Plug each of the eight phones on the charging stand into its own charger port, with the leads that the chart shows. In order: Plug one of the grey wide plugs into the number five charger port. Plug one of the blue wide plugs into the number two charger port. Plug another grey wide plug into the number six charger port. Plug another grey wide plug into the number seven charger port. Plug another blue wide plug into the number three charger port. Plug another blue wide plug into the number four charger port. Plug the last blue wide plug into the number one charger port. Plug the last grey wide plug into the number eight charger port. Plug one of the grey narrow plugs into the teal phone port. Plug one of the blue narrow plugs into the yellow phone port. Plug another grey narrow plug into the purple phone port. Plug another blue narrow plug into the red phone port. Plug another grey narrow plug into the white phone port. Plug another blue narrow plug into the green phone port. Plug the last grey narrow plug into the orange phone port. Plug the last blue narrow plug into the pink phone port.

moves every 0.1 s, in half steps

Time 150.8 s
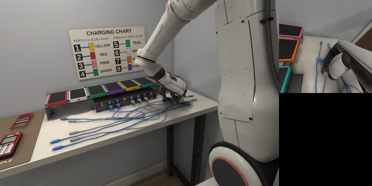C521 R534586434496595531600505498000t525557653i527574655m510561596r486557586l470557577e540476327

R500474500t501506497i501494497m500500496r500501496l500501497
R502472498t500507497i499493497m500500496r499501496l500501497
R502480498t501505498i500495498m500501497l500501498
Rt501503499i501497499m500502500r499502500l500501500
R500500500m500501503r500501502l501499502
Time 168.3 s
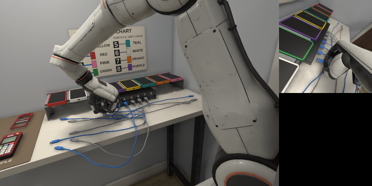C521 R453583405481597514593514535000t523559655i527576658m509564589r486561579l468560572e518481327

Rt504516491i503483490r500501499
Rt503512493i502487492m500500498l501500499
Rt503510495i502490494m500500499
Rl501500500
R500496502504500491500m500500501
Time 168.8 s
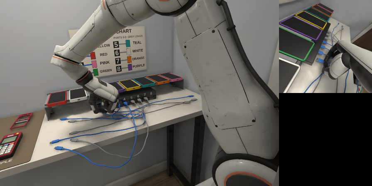C521 R452583406480597514592514536000t523559655i527576658m509564587r486562579l469560571e518481327

R495494505508500481500
R495496503t503511494i502489493
R500498502503502495500t503513493i502487492
Rt503512494i502488493
R500498498500500500500t503510495i502490494
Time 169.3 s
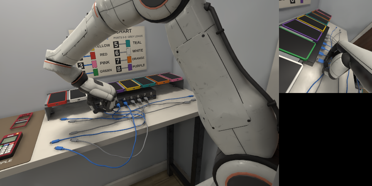C521 R452582407489598518594504535000t523559655i526576658m509564588r486562579l469560571e513484329

hold
R502498500
R502500502
R501500504
R501498506
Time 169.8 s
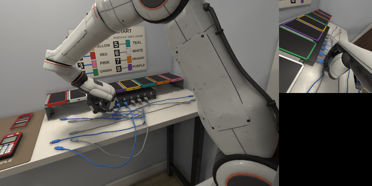C521 R452583407489598517593504535000t523559655i526576658m509564588r486562579l469560571e513484329

R501498506
R499498506
R499498506t503512494i502488493l501499501
Rt504514493i503486492
Rt504515491i503484490
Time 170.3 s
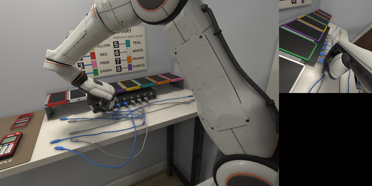C521 R451582408489598517593504535000t522559655i526576658m509564588r486562579l469559572e512484329

Rt505517490i504482489
Rt504519489i503480487
Rt504520488i502479486
hold
hold
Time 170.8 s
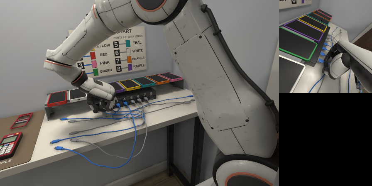C521 R451582409489598517594504535000t522559655i527576658m509564588r486562579l469559572e512484330

R499498504497498503500
R498498508496500507500
R496496509502500500500
R492496508507498487500
R492498510504498491500
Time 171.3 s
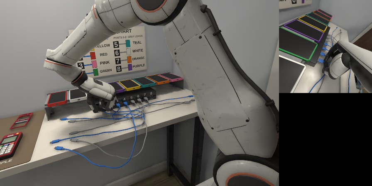C521 R451582409491598518594502535000t522559655i527576658m509564588r486562579l469559572e511485330

R493498513499500506500
R495496513
R496496509500498502500
R496496509502498498500
hold
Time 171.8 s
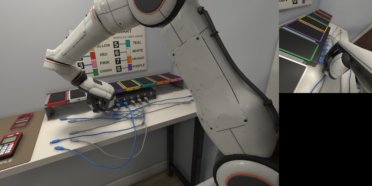C521 R451582410489598517594504535000t522559655i527576658m509564588r486562579l469559572e511485331

hold
R499498504t505519489i504480487m500500501r500499501
R502498498t504510493i502488491m500498505r500499502l501499502
R503498497500498500500t503497498i500501496m499499508r500498506l501497508
R503496497t502490500i499508498m499499509r500497512l501498507
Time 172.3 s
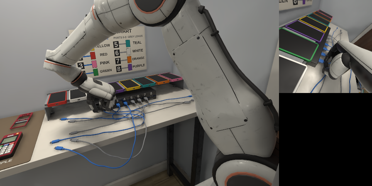C521 R451582410489598518593504535000t523558654i526576657m509563593r486560582l469557575e511485330

R503484495t502489501i499509500l501498509
R506468491t500492501m500500503r500499506
R512448482t500498500i500502501m500500503r500500503l500500503
R522438474500502500500m500500503r500499502l500500501
R546444479500516500500m500500503l500500501
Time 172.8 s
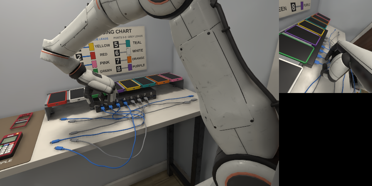C521 R453572406489598518594504535004t524548655i526585657m509562601r486557593l470556584e516482326

R571460495500528500500m500500503
R584480511502536500500m500500503
R586494517502538500500
R583500521500538498500m500500502
R583500521500538498500
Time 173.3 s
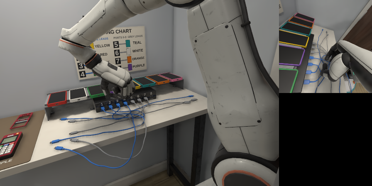C521 R473567408494597522600505506004t524549655i526585657m509562605r486557594l469555585e524479326

R585500521502540498500
R585502521502540498500
R583502521503538497500
R583500523503538497500
R583500523502538498500
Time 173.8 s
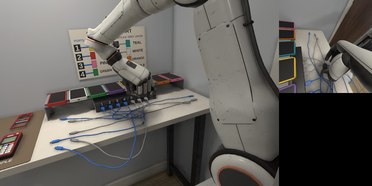C521 R496567414503597525595505470004t524549655i526585657m509562605r486557594l470555585e529478329

R583500521502538498500
R585500521503538497500
R581500522501538496500
R581502522501538496500
R581502522503538497500
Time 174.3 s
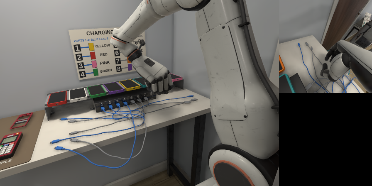C521 R519567420513596524579505439004t524549655i526585657m509562605r486557594l470555585e532479335

R581502522503536497500
R583508525503536497500
R588518530503538497500
R588528530500536498500
R583536531500530498500
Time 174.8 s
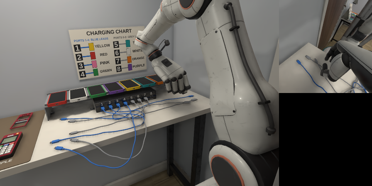C521 R542571427522596519553505415004t524549655i526585657m509562605r486557594l470555585e536483345

R573540529503524497500
R552536522503518497500
R535526516502510498500
R517514508502504498500
hold
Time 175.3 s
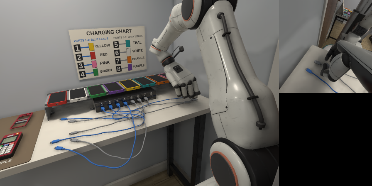C521 R555580433527595516540505408004t524549655i526585657m509562605r486557594l470555585e540487354

R498498498
hold
R502502498
R507522504
R511540507
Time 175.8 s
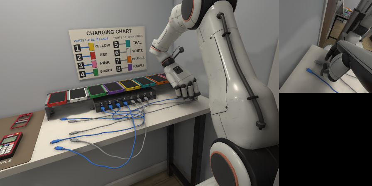C521 R556582433527595517540505409004t524549655i526585657m509562605r486557594l470555585e539488355

R511540507
R509526504
hold
R502506498t500502500i500498501
Rt500504500i500496501
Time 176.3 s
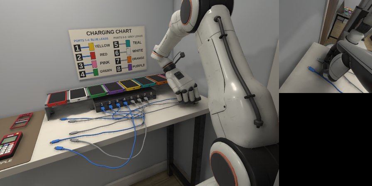C521 R557587434527595517540505408002t524549654i526584656m509562605r486557594l470555585e540489357

R502506500
Rt500503500i500497501
Rt500503500i500497501
Ri500497501
Rt500503501i500497502
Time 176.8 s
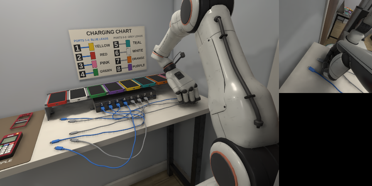C521 R558588434527595517540505409000t525554654i526578655m509562605r486557594l470555585e540489357

Rt500501500i500499500r500500499
Rt501509496i501491496m500500496r500501496l501501497
Rt502517491i503485491m500499495r500500496l501501496
Rt502516492i503485492m500500495r500500496
R500496498t502517491m500500495r500500496l501501496
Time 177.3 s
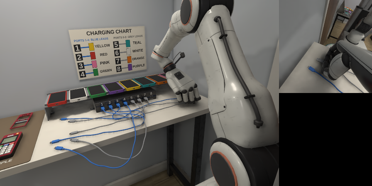C521 R557588434527595517540505409000t525557653i528576655m509561600r486557590l470556581e540489357

R500490498i502484491m500500496r500500496
R500482498t502518491m500500496r500501496l500501497
R502476498t502514493i503487493m500500496r500501496l500501497
R502472498t502510495i502491495m500500496r499501496l500501497
R500472498t501509495i500491495m500500496r499501496l500501497
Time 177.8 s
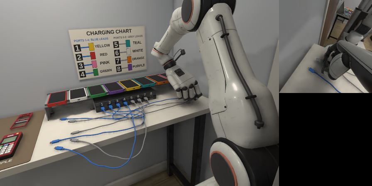C521 R558583434527595517540505409000t525557654i531574656m509562593r486558583l470558576e540488355

R500480498t501508496i497493497m500501496r499501497l500501497
Rt503507497i500494498r500502498
Ri501493497m500502499r500502499
Rt503509496i501493496r500502499
Ri501492496m500501500
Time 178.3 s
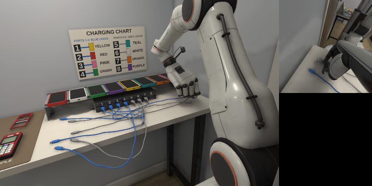C521 R558581434527595517540505409000t522557655i527574656m509564590r486560580l469559573e540488355

hold
Rt504510495
R500498498500496502500
R499494496498480502500
R499490494495468503500m500500499
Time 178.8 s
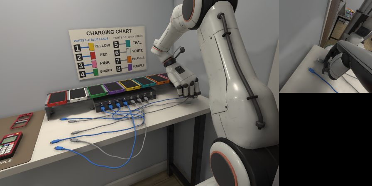C521 R557581434525595518546504411000t522557655i527574657m509564589r486561580l469559573e540487353

R500490492495464503500t504512494i502490494
R500490492496464501500t504514493i502489493
R498490491496462501500t505515492i503487492
R495490493496464501500m500500501
R495490493496464501500t505516491
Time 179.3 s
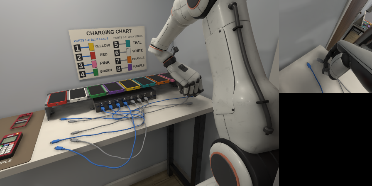C521 R556578433516597520574502432000t522557655i527574656m509564589r486561580l469559573e540482344

R495492493494464501500t505517491i503486491m500500502l500500501
R494492492494464499500i503485491r500500501
R492492492496464499500t505518490
R490490492496464499500i503484490
R490490492496464499500t505519489i503483489r499500499
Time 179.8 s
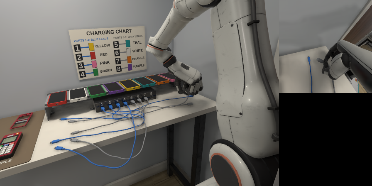C521 R554577431509598519592499461000t522558655i527574657m509564591r486560581l469559573e541478334

R486492491494464499500m500500499l501500499
R484494488494464499500t505520488i504482488r500501499
R480494487496464499500r500501499
R474494486497464497500
R466496486497464497500m500500499
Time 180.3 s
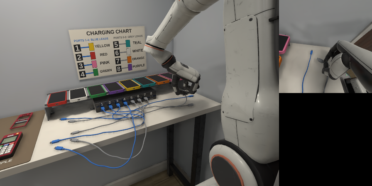C521 R548575428504599517600497495000t522558655i527574657m509564590r486561580l469559573e543475323

R453498481497464497500
R432502474497466497500
R414506472497470497500
R402512478496472499500
R407518494496478499500
